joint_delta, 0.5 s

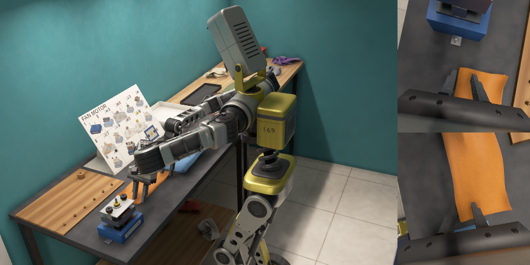R joints 62 0 -82 87 -118 73 -5, 374 158 19, 4 37 -93, 100 -3 4, 35. L joints 88 65 -112 116 64 -86 -34, 377 358 20, 4 38 -93, 100 -2 3, 33. Torso joints 428. Base. Camera -476 1312 970, 44 -76 -47, -88 -47 -7

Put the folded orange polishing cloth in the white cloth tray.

R497499498497497496499500 L495498499497496505502500 T499 B500500500
